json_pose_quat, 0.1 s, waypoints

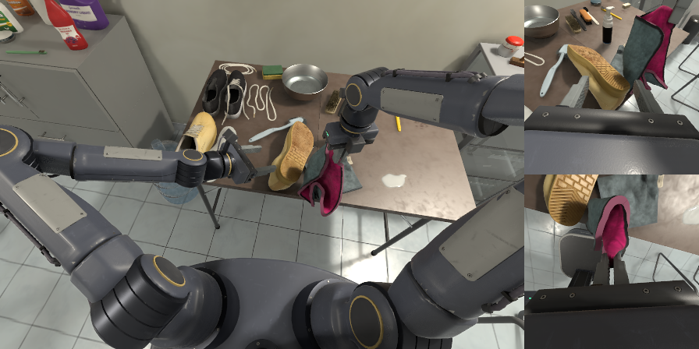R 438 -168 953, 0 0 -100, 26 -97 0, 6. L 446 32 914, 51 -72 -47, -82 -58 0, 70. Camera 41 6 1492, 52 4 -85, 8 -100 0
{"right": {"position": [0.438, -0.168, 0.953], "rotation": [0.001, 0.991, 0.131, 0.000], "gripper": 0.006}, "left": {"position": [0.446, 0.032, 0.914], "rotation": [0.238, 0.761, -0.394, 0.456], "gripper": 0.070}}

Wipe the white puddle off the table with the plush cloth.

{"right": {"position": [0.440, -0.161, 0.980], "rotation": [0.002, 0.992, 0.130, -0.001], "gripper": 0.005}, "left": {"position": [0.446, 0.032, 0.913], "rotation": [0.235, 0.761, -0.394, 0.459]}}
